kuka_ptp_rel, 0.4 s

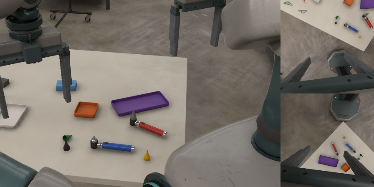R joints 119 43 -99 97 -68 98 -125, 590 -252 1132, 0 0 -100, 0 100 0, 128. L joints 117 45 -93 112 114 -97 68, 519 219 1120, 0 0 -100, 0 -100 0, 128. Torso joints 662. Camera -202 350 1599, 74 -40 -54, -47 -88 2

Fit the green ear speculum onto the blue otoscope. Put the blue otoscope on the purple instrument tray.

R: PTP_REL {A1 -0.73, A2 -0.51, A3 -0.39, A4 -0.32, A5 0.55, A6 -1.23, A7 4.59}
R: GRIP(79.7)
L: PTP_REL {A1 -1.88, A2 -1.21, A3 -0.13, A4 -1.26, A5 -1.68, A6 0.76, A7 -3.81}
L: GRIP(76.5)
